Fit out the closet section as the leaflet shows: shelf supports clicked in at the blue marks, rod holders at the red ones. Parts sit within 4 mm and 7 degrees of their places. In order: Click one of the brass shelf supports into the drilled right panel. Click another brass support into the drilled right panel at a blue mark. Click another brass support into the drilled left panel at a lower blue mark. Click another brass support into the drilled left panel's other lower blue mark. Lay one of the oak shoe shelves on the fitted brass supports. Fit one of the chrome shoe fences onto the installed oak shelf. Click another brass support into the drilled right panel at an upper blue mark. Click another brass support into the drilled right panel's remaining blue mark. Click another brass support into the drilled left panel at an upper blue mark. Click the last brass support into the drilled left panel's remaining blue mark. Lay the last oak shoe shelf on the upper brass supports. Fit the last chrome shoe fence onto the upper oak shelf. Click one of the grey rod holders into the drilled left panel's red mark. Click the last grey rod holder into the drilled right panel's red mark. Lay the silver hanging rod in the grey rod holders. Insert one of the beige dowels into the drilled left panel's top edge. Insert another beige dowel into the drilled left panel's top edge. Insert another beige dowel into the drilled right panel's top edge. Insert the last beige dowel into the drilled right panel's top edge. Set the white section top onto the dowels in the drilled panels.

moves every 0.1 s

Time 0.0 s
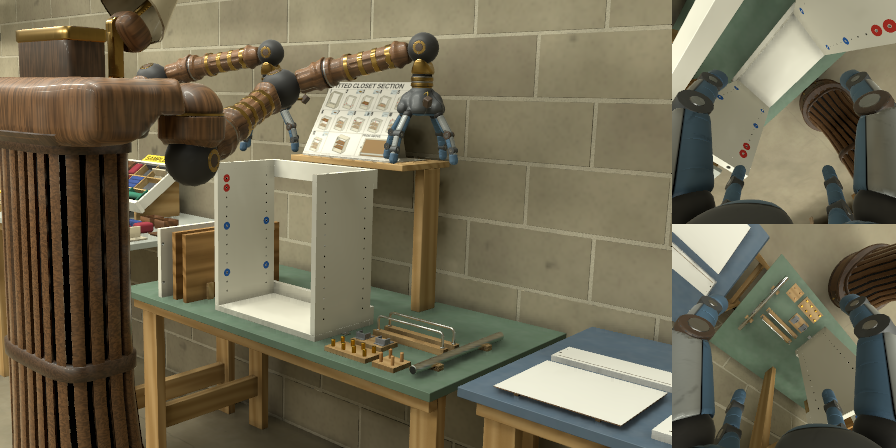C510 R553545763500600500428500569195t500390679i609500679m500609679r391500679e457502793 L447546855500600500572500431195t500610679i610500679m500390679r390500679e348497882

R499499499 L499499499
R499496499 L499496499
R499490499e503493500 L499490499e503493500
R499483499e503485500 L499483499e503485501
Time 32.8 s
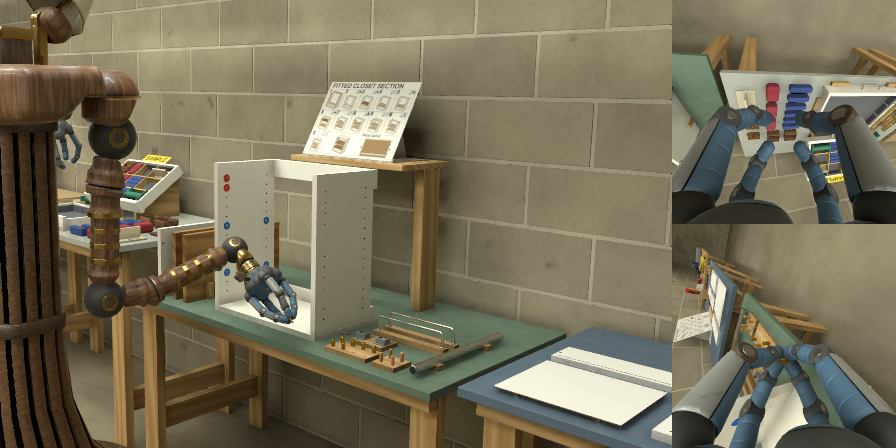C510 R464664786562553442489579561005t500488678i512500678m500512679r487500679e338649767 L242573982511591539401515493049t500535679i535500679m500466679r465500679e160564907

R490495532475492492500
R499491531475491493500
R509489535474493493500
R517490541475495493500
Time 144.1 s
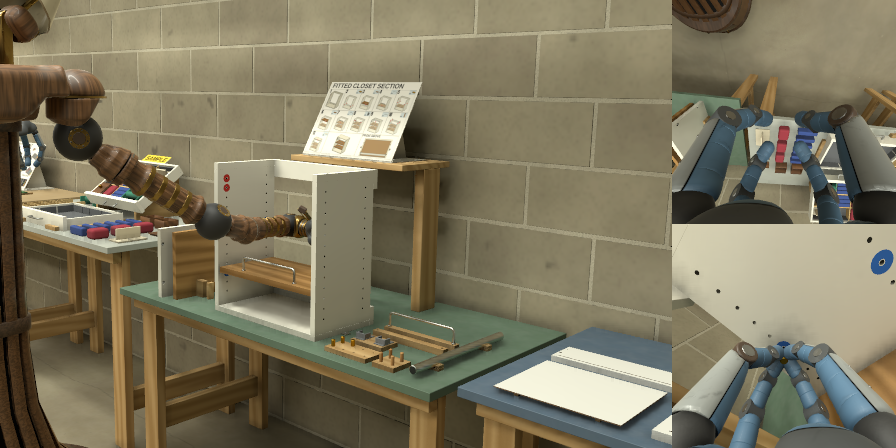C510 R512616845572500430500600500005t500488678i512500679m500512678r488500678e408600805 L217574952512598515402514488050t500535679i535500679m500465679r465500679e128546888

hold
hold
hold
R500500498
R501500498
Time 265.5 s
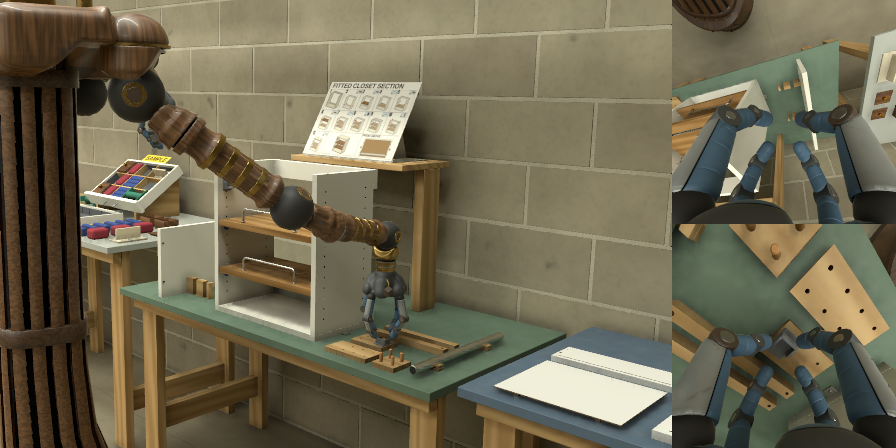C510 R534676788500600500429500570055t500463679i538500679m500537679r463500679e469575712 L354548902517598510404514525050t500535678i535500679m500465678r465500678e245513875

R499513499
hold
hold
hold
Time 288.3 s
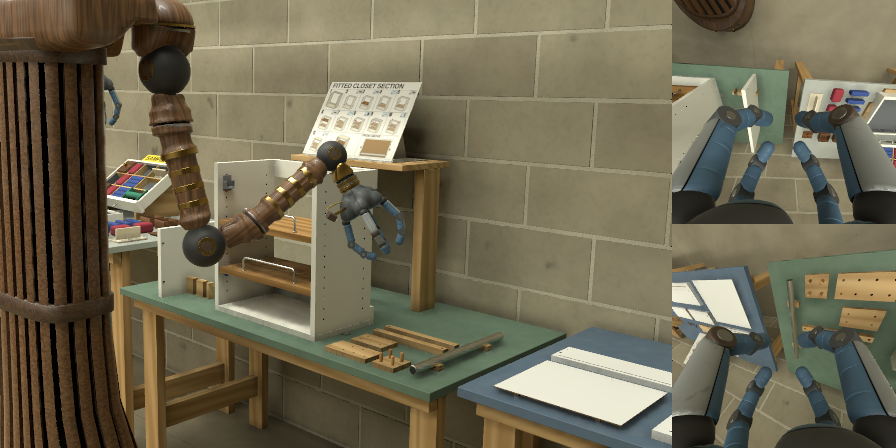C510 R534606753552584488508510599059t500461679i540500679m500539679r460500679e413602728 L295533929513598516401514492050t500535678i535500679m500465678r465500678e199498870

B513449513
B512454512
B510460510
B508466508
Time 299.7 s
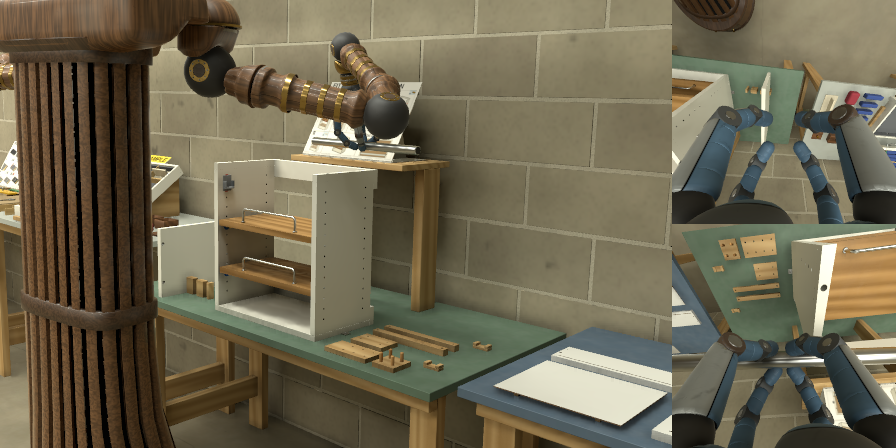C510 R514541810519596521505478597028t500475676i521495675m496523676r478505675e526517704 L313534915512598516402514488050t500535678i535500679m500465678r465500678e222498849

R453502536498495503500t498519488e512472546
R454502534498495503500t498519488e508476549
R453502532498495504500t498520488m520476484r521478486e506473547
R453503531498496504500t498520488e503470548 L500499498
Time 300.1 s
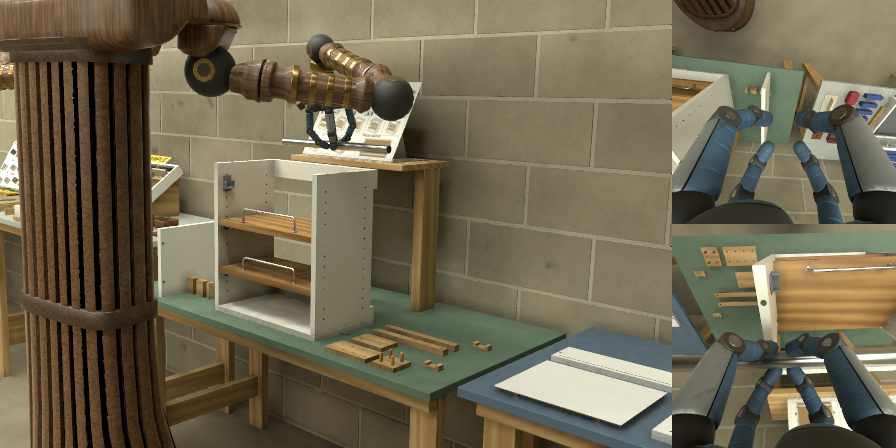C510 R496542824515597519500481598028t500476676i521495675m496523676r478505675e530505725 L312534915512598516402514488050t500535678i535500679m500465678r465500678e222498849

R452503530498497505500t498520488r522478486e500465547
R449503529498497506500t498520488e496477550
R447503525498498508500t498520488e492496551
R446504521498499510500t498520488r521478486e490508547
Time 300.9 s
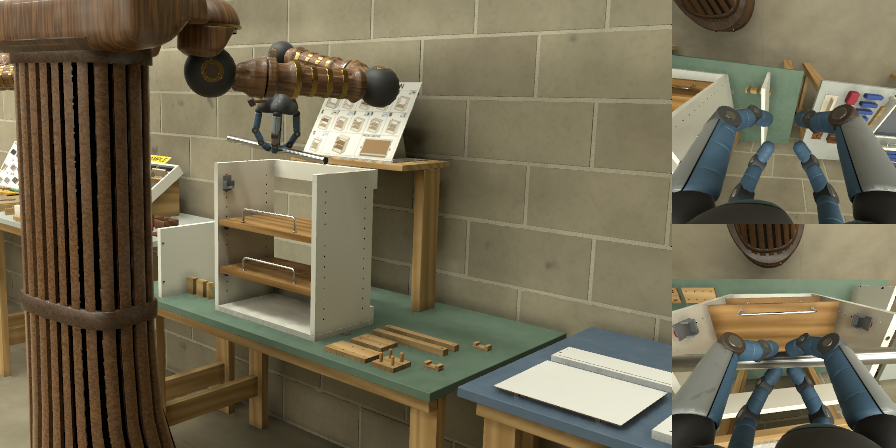C510 R451547845493599511499489599028t500476676i521495675m496523676r478505675e524501763 L312534915512598516402514488050t500535678i535500679m500465678r465500678e222498849

R492507500t498520488
Rt498520488
Rt498520488
Rt497520487
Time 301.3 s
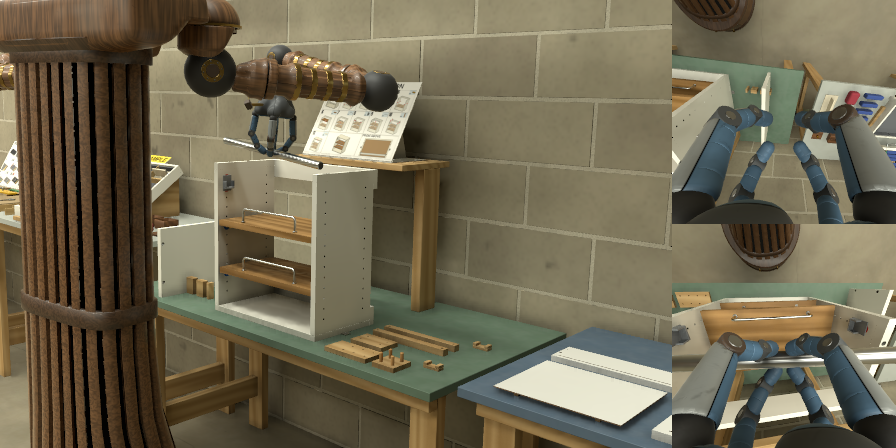C510 R448550846490599511499489599028t500476676i521495675m496523676r478505675e524503764 L313534915512598516402514488050t500535678i535500679m500465678r465500678e222498849

R500499499t497520487
Rt497520487
Rt497520487r522478485
Rt497521487m520475483
R501499497t497521487i479521486
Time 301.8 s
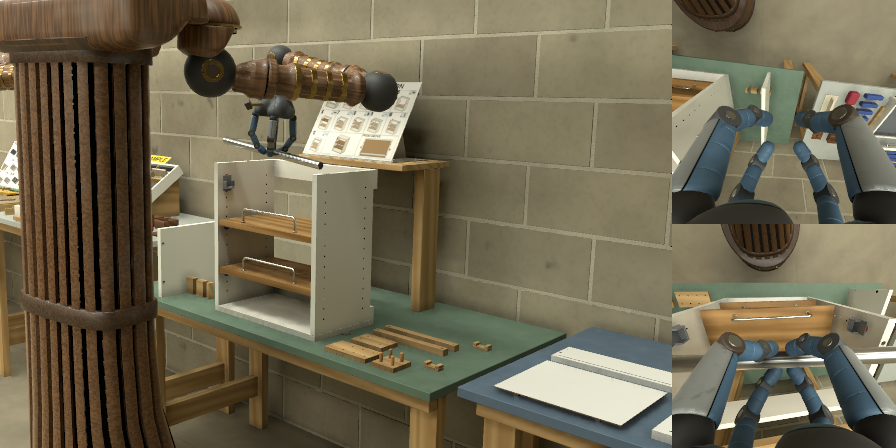C510 R448550846490599511499489599027t500476676i521495675m497523676r478505675e524503764 L312534915512598516402514488050t500535678i535500679m500465678r465500678e222498849

Rt497521487r523478485
R501498497t497521487
Rt497521486
Rt497521486
Rt497521487
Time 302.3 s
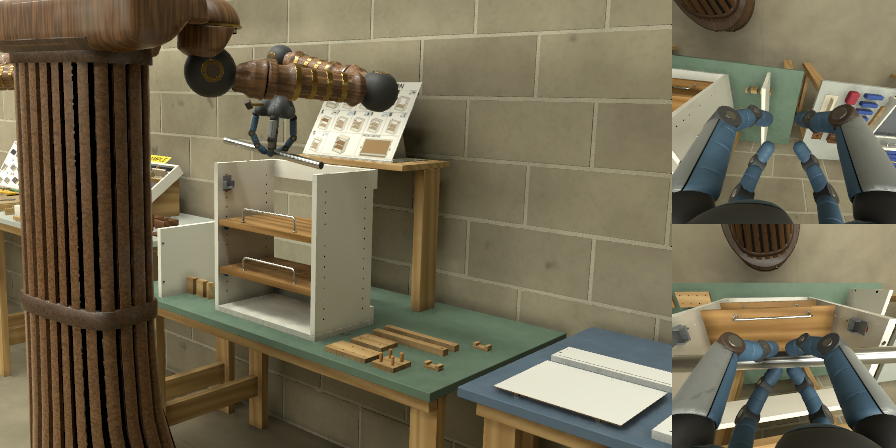C510 R448550846490599511499489599027t500476676i521495675m497523676r478505675e524503763 L312534915512598516402514488050t500535678i535500679m500465678r465500678e222498849

R500505498500501501500t497521486m520474482r523478484
R501514497501502502500t497522486i478522485
R501520497501502502500t497522486
R500522497t497522486
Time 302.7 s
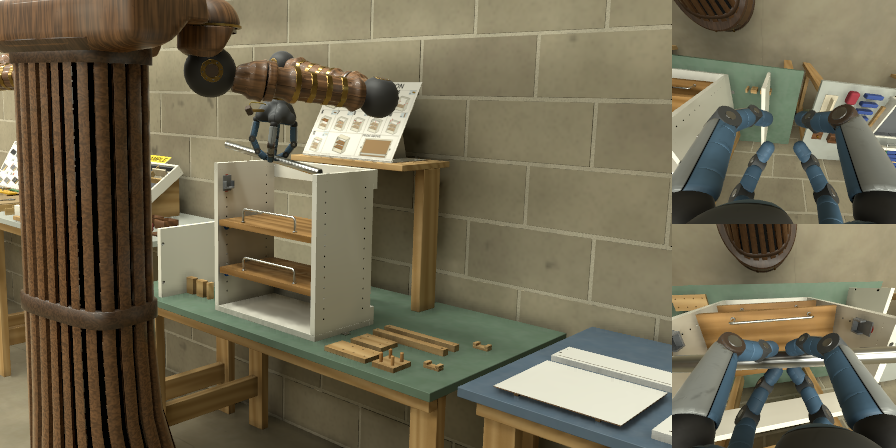C510 R448556845488599511502489599027t500476676i521495675m497523676r478505675e524508761 L312534915512598516402514488050t500535678i535500679m500465678r465500678e222498849

R500522498t497522486e500512496
R500520498501501500500t497522486e500510495
R500514498t497522486
R500506498500500500500t497522486
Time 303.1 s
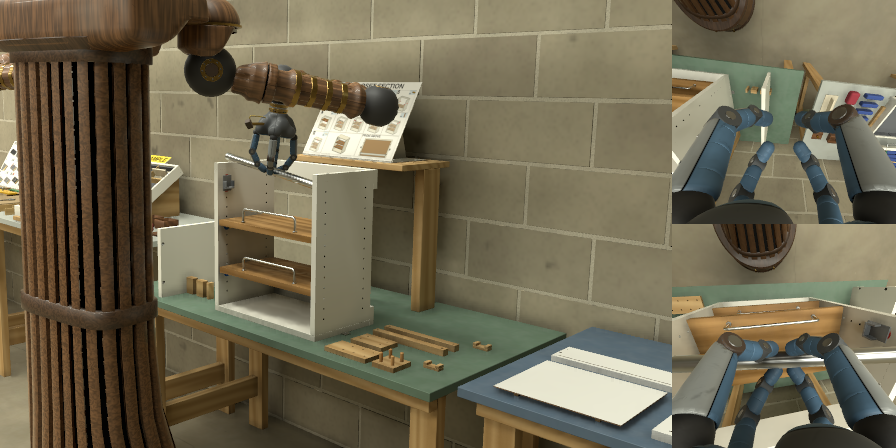C510 R448564845488598512503488599027t500476676i521495675m497523676r478505675e524513759 L312534915512598516402514488050t500535678i535500679m500465678r465500678e222498849

R500500498t497522486
Rt497522486
Rt497522486
R501498497t497522486
R502498496t497522486
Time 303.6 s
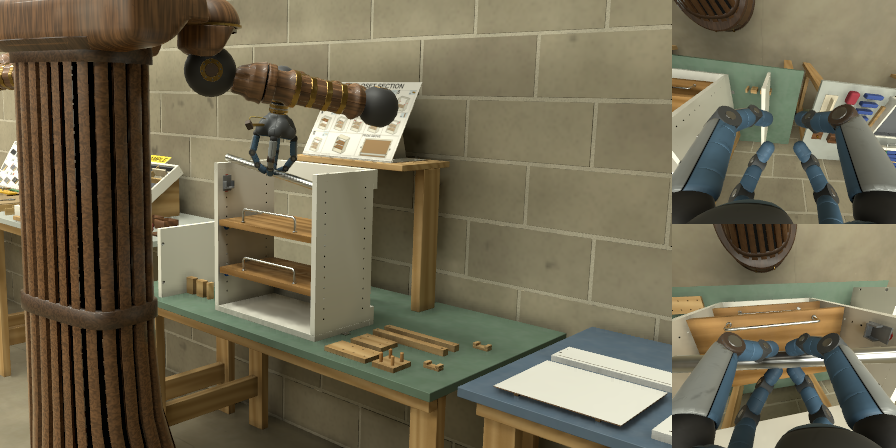C510 R448565845488599512503488599027t500476676i521495675m497523676r478505675e524513759 L312534915512598516402514488050t500535678i535500679m500465678r465500678e222498849

R502498496t497522486
R502498496t497522486
R502499496t497522487
R503499496t497522487
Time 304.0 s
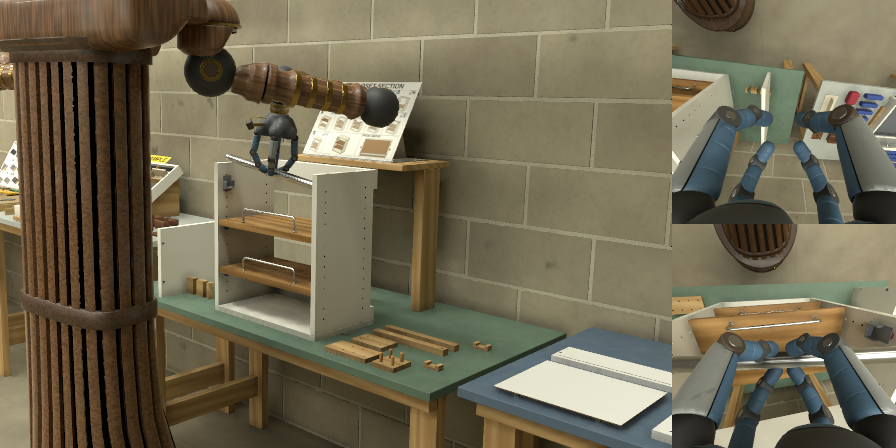C510 R449565844487598512503488599027t500476676i521495675m497523676r478506675e524513758 L312534915512598516402514488050t500535678i535500679m500465678r465500678e222498849

R504499495t497522486
R500499498t497521486
Rt497521486
Rt497521487i479521486
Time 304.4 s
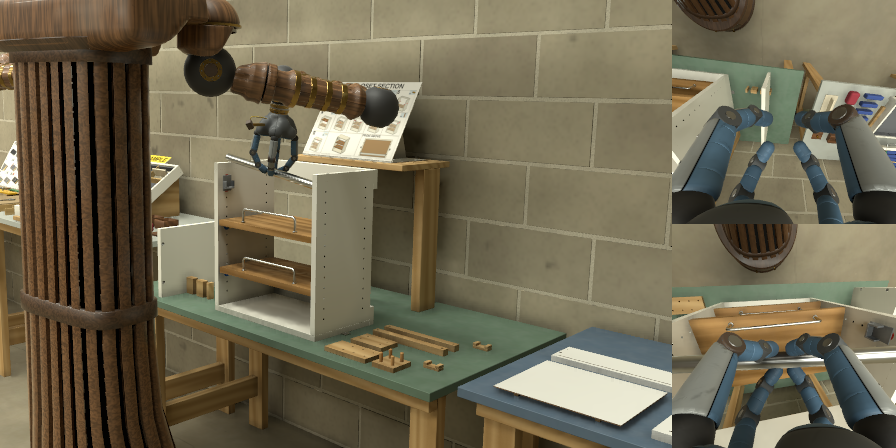C510 R449565844487598512503488599027t500476676i521496675m497523676r478506675e524514757 L313534915512598516402514488050t500535678i535500679m500465678r465500678e222498849

Rt497521487
Rt497521487
Rt497521487
R501500498t497521487
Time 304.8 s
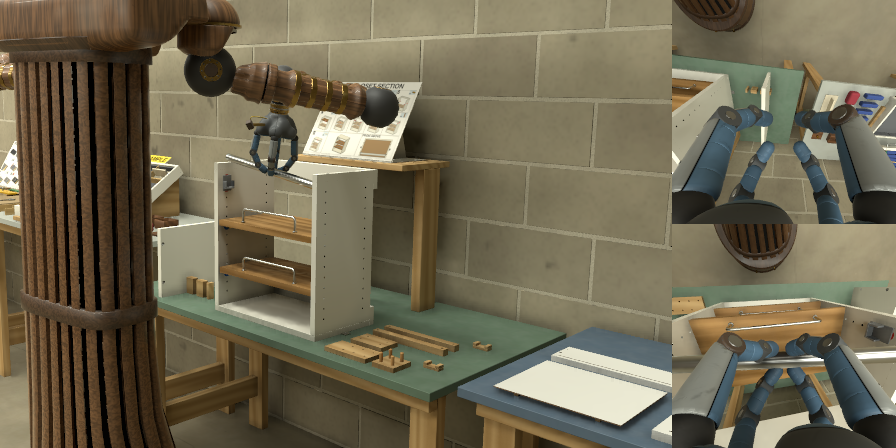C510 R449565844488599512503488599027t500476676i521496675m497523676r478506675e524514758 L312534915512598516402514488050t500535678i535500679m500465678r465500678e222498849

R501502499499500498500t497521487
R500505499498500497500t497521487
R499507499498500497500t497521487
R499507499497500497500t497521487
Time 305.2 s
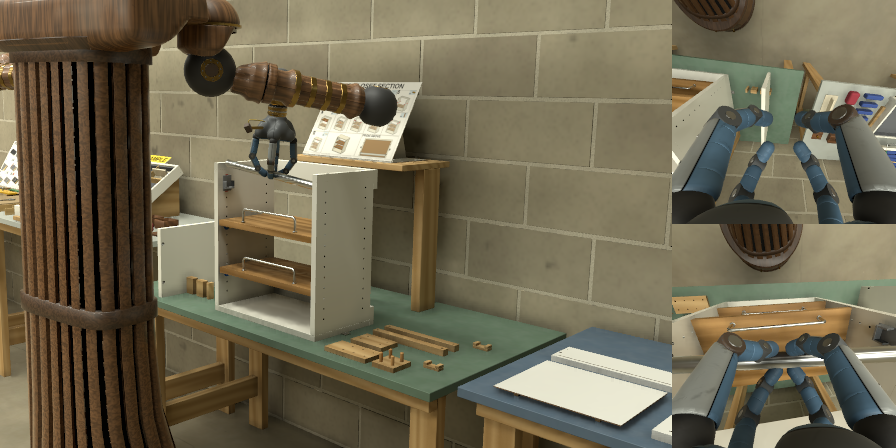C510 R449568845491599509503492600027t500476676i521496675m497523676r478506675e523513761 L312534915512598516402514488050t500535678i535500679m500465678r465500678e222498849

R499508499497499497500t497521487
R499509499497499496500t497521487
R500510499497500496500t497521487
R500509499498500497500t497521487
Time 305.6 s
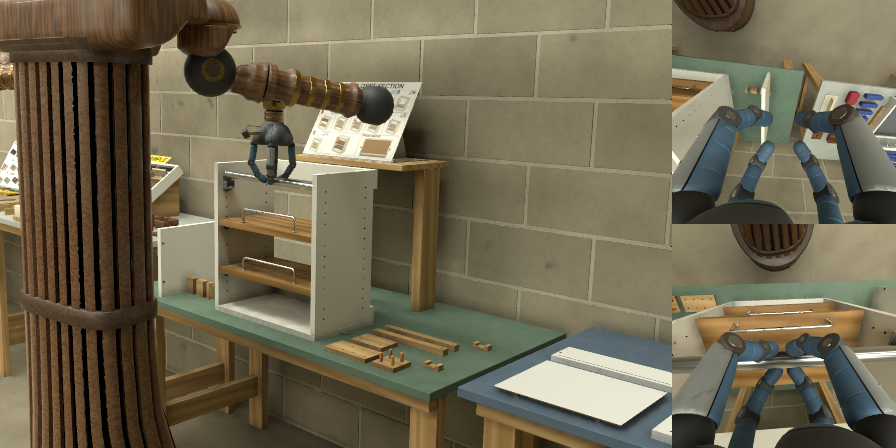C510 R448572845496600504502496600027t500476676i521496675m497523676r478506675e522512766 L312534915512598516402514488050t500535678i535500679m500465678r465500678e222498849

R500509499498500498500t497521487
R500509499t497521487
R500508499t497521487
R500507498t497521487
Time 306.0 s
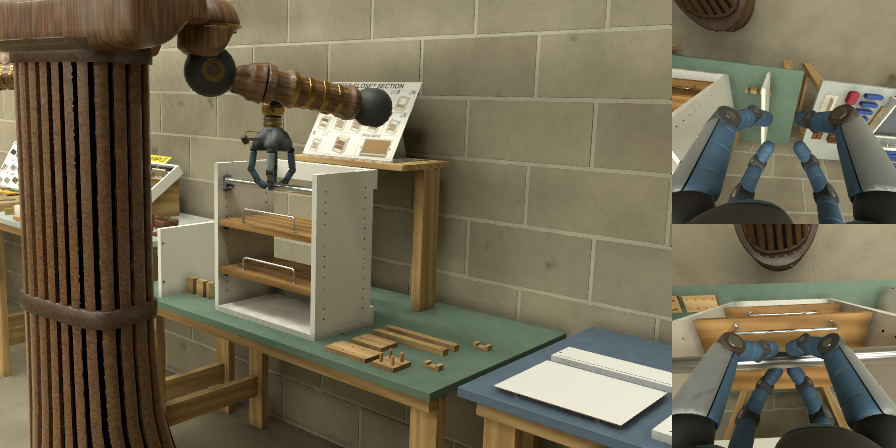C510 R448577845498600502502498600027t500476676i521496675m497523676r478506675e521514768 L313534915512598516402514488050t500535678i535500679m500465678r465500678e222498849

R499506498t497521487e499500502
R500504498t497521487
R500501498t497521487
Rt497521487
Rt497521487
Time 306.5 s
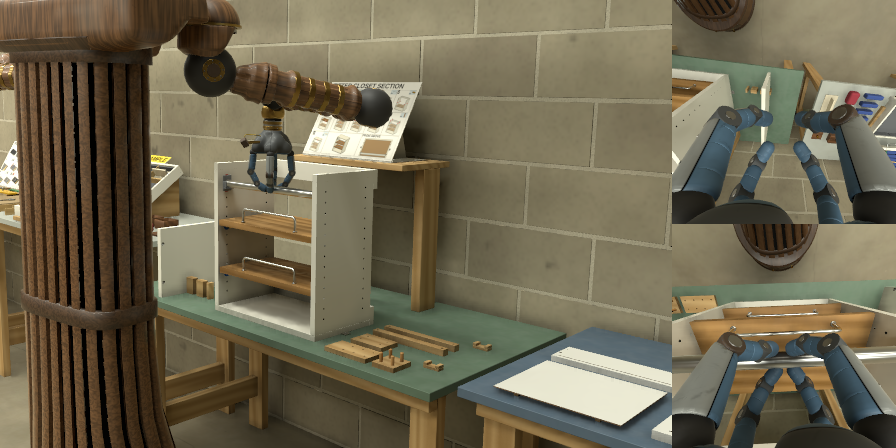C510 R448579845498600502502498600027t500476676i521495675m497523676r478506675e521514767 L312534915512598516402514488050t500535678i535500679m500465678r465500678e222498849

Rt497521487
Rt497521487
Rt497521487
Rt497521487
Rt498519488i479516487m515474483r522483486
R500500499t499509495i490505495m504488494r511494495
Rt500499500i500500501m501500500r500499500
Rt500499500i501501500m501501500r499499500
Rt500499500i502501500m501502500r499499500
Rt500499500i503502500m502502500r498499500
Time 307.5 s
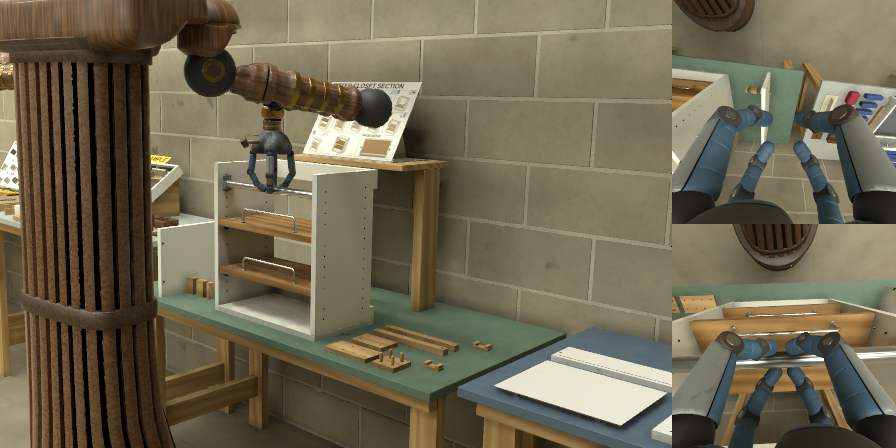C510 R448579845498600502502498600032t500474676i522494675m495525676r476507676e521514768 L312534915512598516402514488050t500535678i535500679m500465678r465500678e222498849

Rt500497500i504502500m502503500r497499500
Rt500490501i512504502m503510501r489495501
Rt500488502i515505503m504513502r487495503
Rt500493502i510503503m503509502r491495503
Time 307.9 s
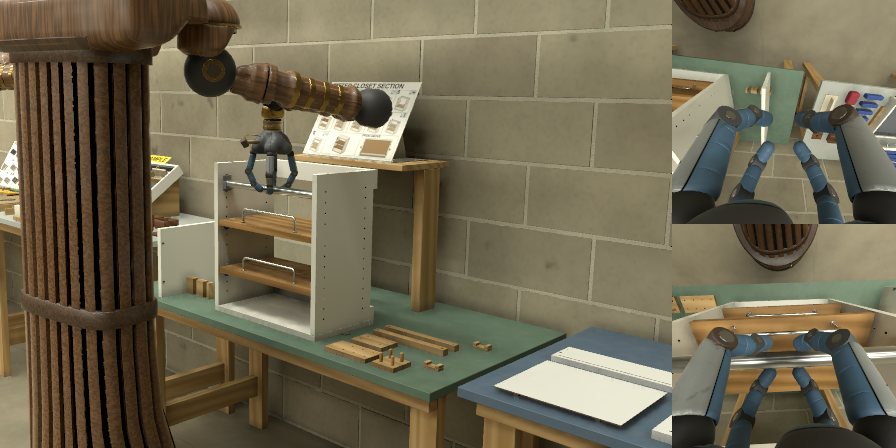C510 R448579845498600502502498600054t500463678i535499677m499536678r465502677e521514768 L312534915512598516402514488050t500535678i535500679m500465678r465500678e222498849

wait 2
Rr499499500
Ri500501500
R500499498
hold
R501498498
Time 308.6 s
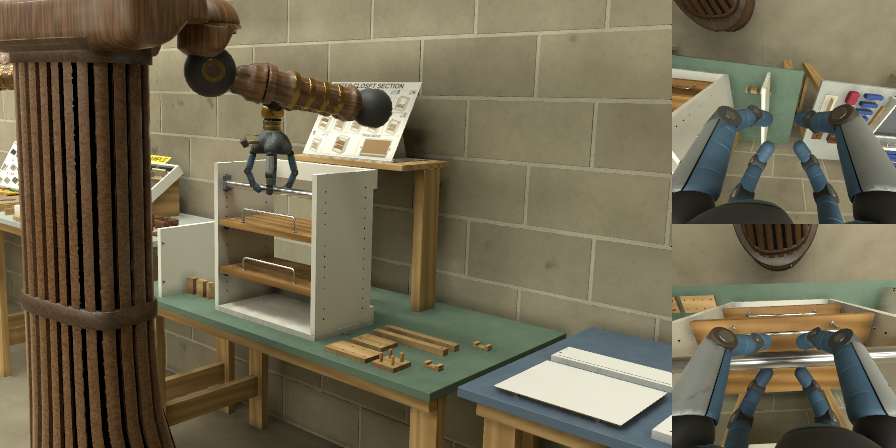C510 R448579845498600502502498600056t500462679i537500678m500538678r462500679e521514768 L312534915512598516402514488050t500535678i535500679m500465678r465500678e222498849

R501495498
R500491498
R502482496
R505473493
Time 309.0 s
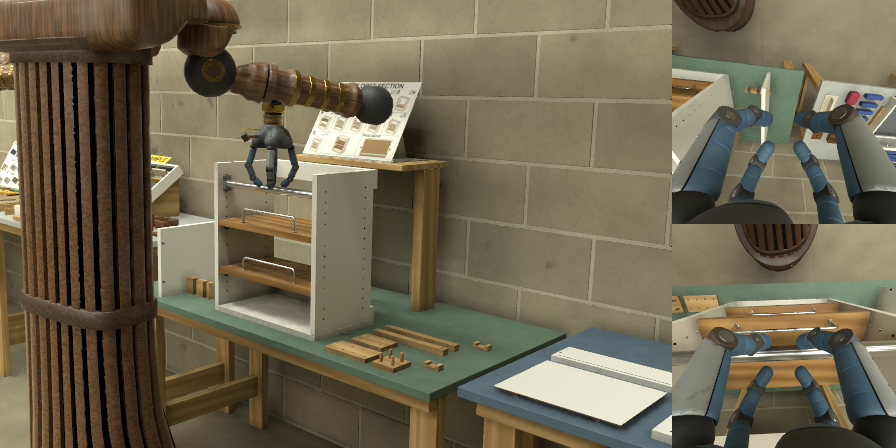C510 R449573844498600502502498600056t500462679i537500678m500538678r462500679e521512767 L312534915512598516402514488050t500535678i535500679m500465678r465500678e222498849

R515469481
R526470465500500499500e515481464
R534473456
R538476453500500499500
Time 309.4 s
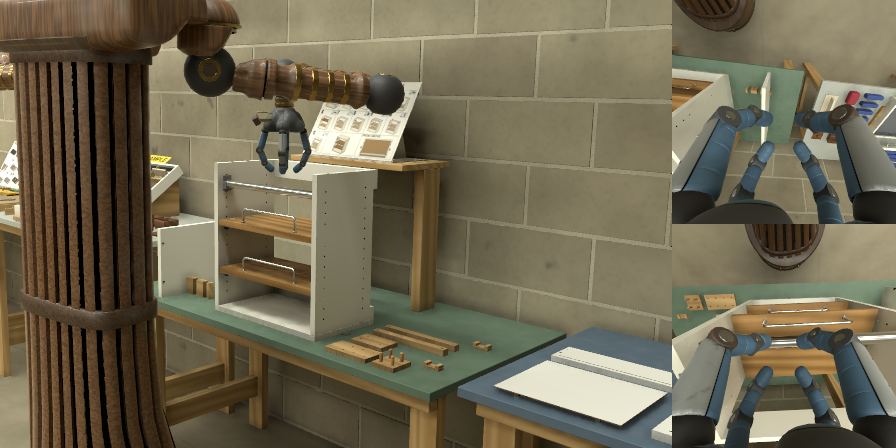C510 R461560829499600503502497600056t500462679i537500678m500538678r462500679e527505752 L312534915512598516402514488050t500535678i535500679m500465678r465500678e222498849

R539481452
R539485453e507492436
R539488452499501499500
R539491451
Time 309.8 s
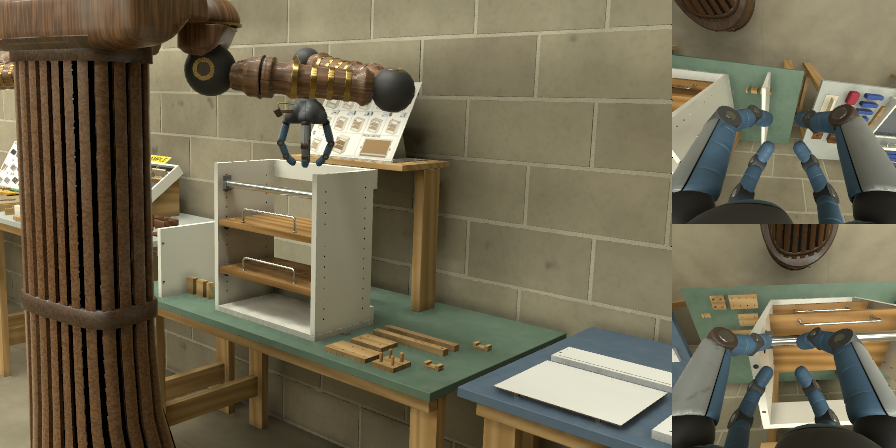C510 R478553808500600504502496600056t500462679i537500678m500538678r462500679e530502722 L312534915512598516402514488050t500535678i535500679m500465678r465500678e222498849

R540496451499500499500
R540502451498500498500e489487433
R539514453e485483434
R536525457e480501441
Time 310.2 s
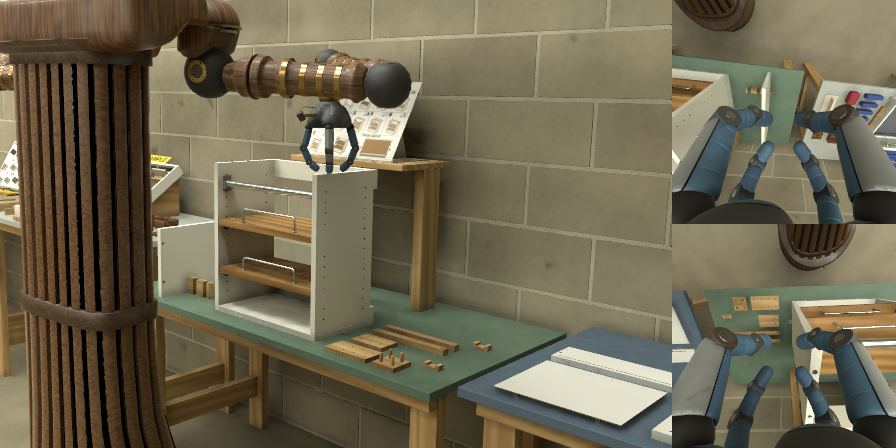C510 R495557788502600502502498600056t500462679i537500678m500538678r462500679e524500690 L313534915512598516402514488050t500535678i535500679m500465678r465500678e222499849

R531536463499501500500e479517452
R527545469499501499500
R522553476499500499500
R519555480498500499500
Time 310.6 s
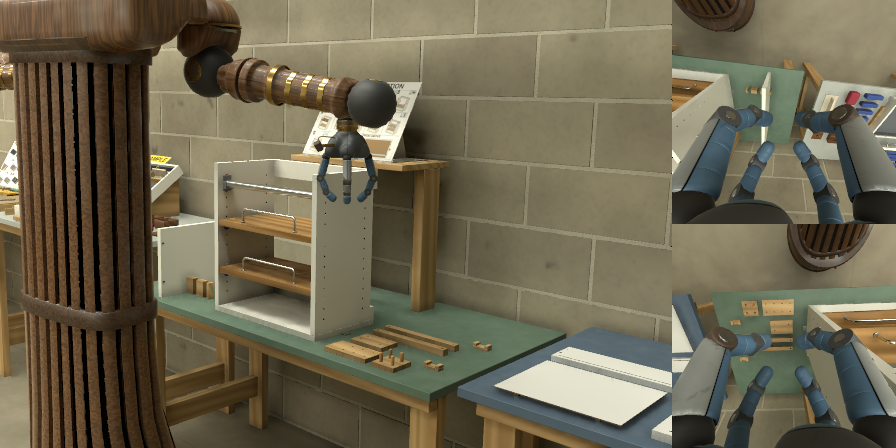C510 R505575776501600501502499600056t500462679i537500678m500538678r462500679e515511672 L313533915512598516402514488050t500535678i535500679m500465678r465500678e222498849

R516557483e486525486
R514559485e486524488
R513559485500500500500
R514558484500499500500
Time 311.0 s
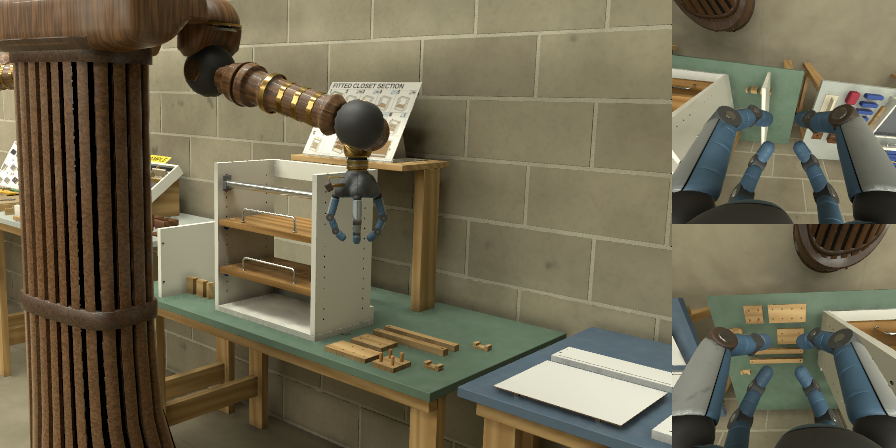C510 R513605768500600499502501600056t500462679i537500678m500538678r462500679e508522665 L313534915512598516402514488050t500535678i535500679m500465678r465500678e222498849

R514558483
R515558483
R516557482500500499500
R516556480500499499500e489518497
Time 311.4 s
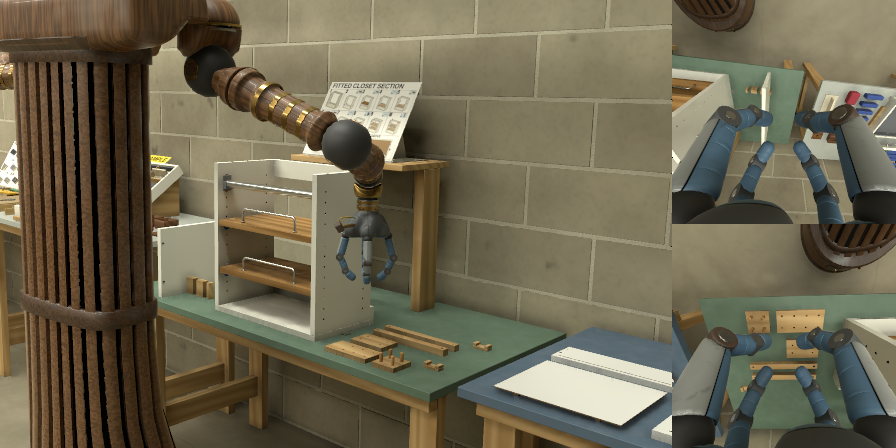C510 R520631760500600499501501600056t500462679i537500678m500538678r462500679e501533662 L313534915512598516402514488050t500535678i535500679m500465678r465500678e222498849

R516556479e490516498
R518555478501499500500
R517553479
R516550480
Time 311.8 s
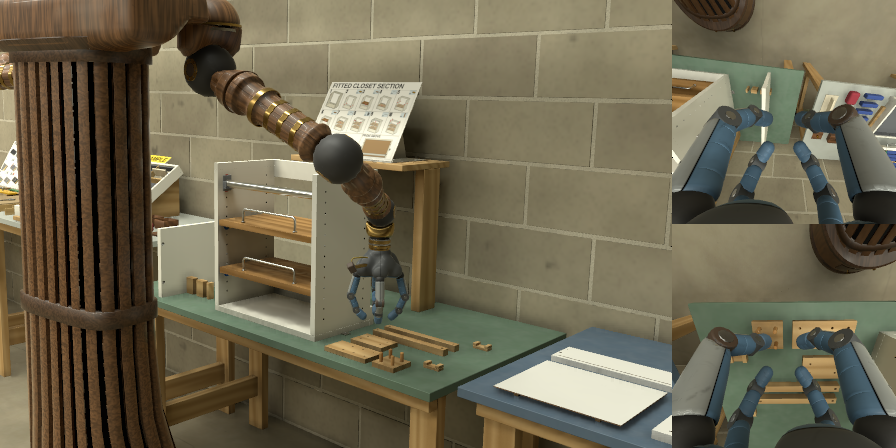C510 R528655751499600500500500600056t500462679i537500678m500538678r462500679e496540661 L313533915512598516402514488050t500535678i535500679m500465678r465500678e222498849

R512541485501499499500
R506530491
R502517497
R500507499
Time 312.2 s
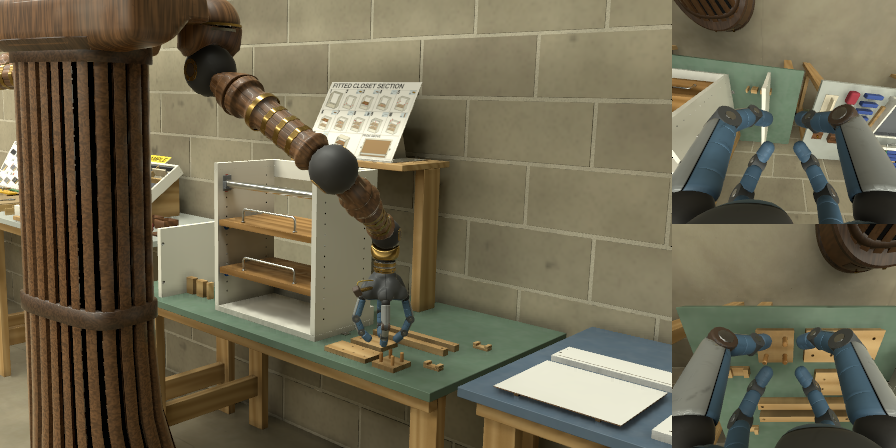C510 R531667747500600500499500600056t500462679i537500678m500538678r462500679e494546663 L313533915512598516402514488050t500535678i535500679m500465678r465500678e222498849

hold
hold
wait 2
R500500500
R499500501
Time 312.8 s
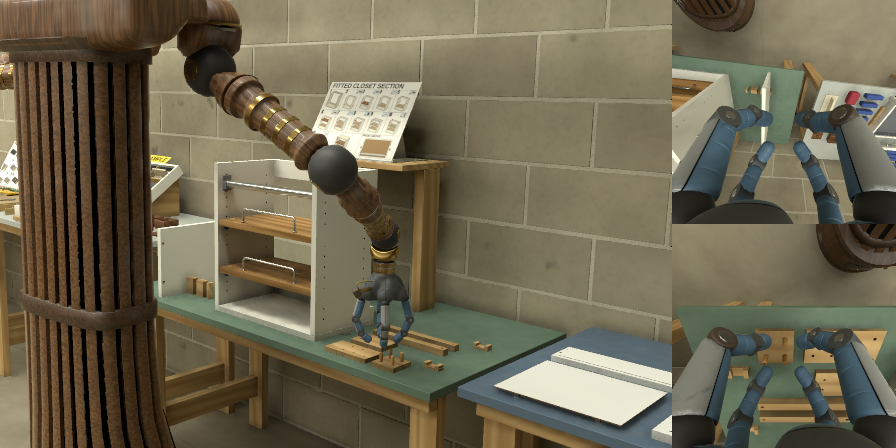C510 R531667747500600500499500600056t500462679i537500678m500538678r462500679e494547663 L313534915512598516402514488050t500535678i535500679m500465678r465500678e222498849

hold
hold
R499510500
R499521500t500506500i494500500m500494500r506500500
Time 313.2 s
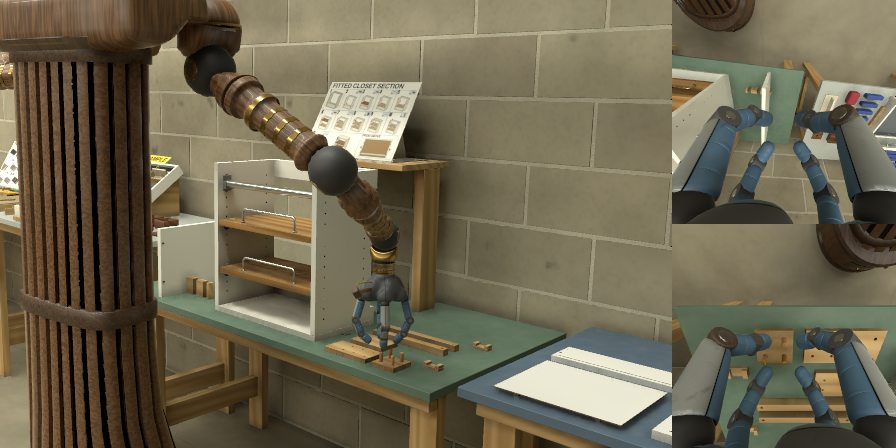C510 R530669748500600500499500600056t500462679i537500678m500538678r462500679e494548664 L313533915512598516402514488050t500535678i535500679m500465678r465500678e222498849

R499524500t500511500i489500500m500489500r511500500
R499521500500500500500t500511500i489500500m500489500r511500500
R499512499t500505500i496500500m500495500r505500500
Rt500506497i491500496m500491496r510500496
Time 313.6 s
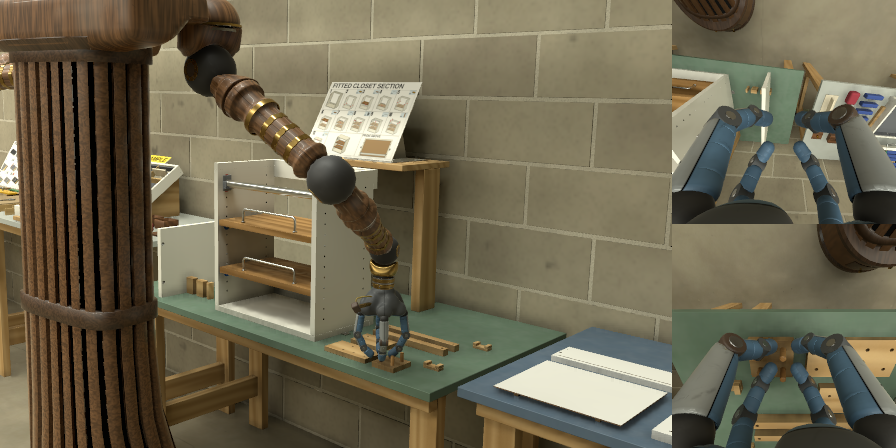C510 R530678748500600500499500600034t500474679i527500679m500528679r472500679e493553667 L313534915512598516402514488050t500535678i535500679m500465678r465500678e222498849

Rt500502500i498500500m500498500r502500500
Rt500503501i497500501m500497501r503500501
R500500499
Rt500507497i489500495m500490495r511500495
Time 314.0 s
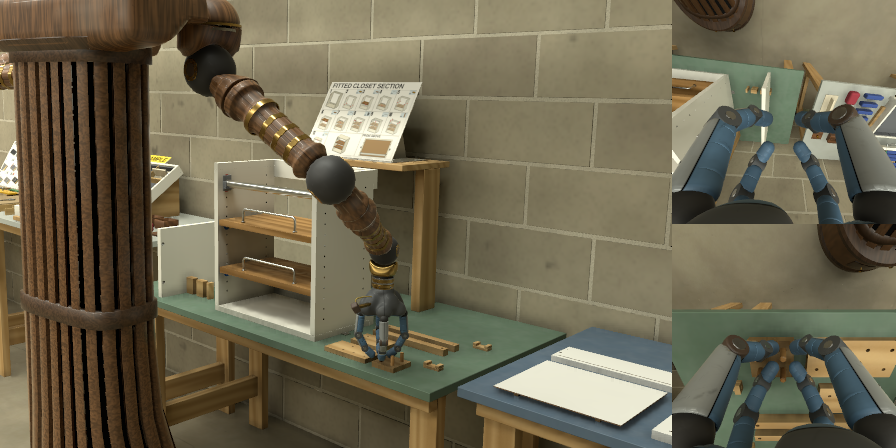C510 R530678748500600500499500600027t500477679i524500679m500524679r476500679e493553667 L313534915512598516402514488050t500535678i535500679m500465678r465500678e222498849

Rt500502500i498500500m500498500r502500500
Rt500503501i497500501m500498501r503500501
hold
Rt500504501i497500501m500497501r504500501
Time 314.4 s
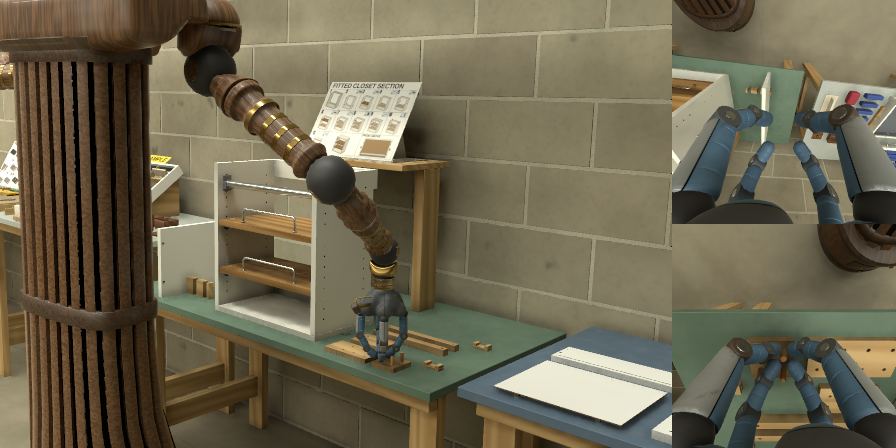C510 R530678748500600500499500600019t500481679i519500679m500520679r481500679e493553667 L313534915512598516402514488050t500535678i535500679m500465678r465500678e222498849

Rt500505500i495500500m500496500r505500500
Rt500506500i495500500m500495500r506500500
Rt500506500i495500500m500495500r506500500
Rt500506500i495500500m500495500r506500500
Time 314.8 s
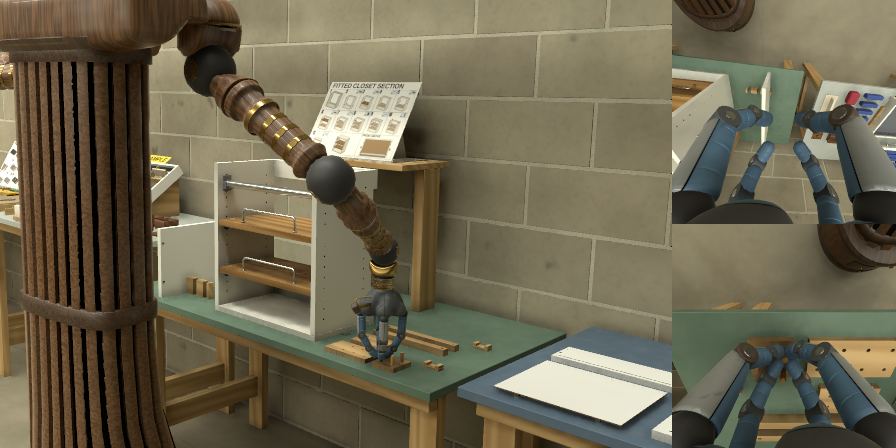C510 R530678748500600500499500600009t500488680i514500679m500516679r486500680e493553667 L313534915512598516402514488050t500535678i535500679m500465678r465500678e222498849

Ri494500499m500494499r507500499
Rt500507496i490500495m500491495r510500494
Rt500516489i478500485m500478485r523500484
Rt500523483i467500475m500467475r533500474
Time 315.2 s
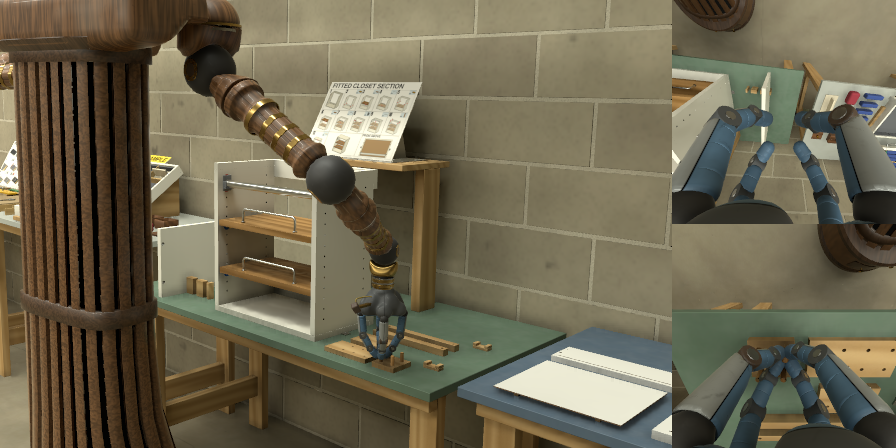C510 R530678748500600500499500600004t500490679i512500679m500514679r489500679e493553667 L313534915512598516402514488050t500535678i535500679m500465678r465500678e222498849

Rt500524483i467500474m500467475r534500473
Rt500523484r533500474
Ri468499475r533500475
hold
hold
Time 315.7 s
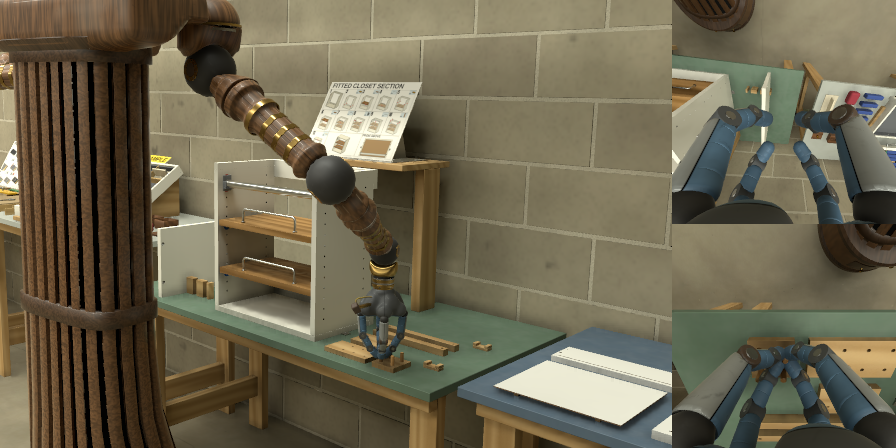C510 R530678748500600500499500600003t500490678i512500678m500513678r489500679e493553667 L313533915512598516402514488050t500535678i535500679m500465678r465500678e222498849

R499490500
R499480500
R499475499
R500473500
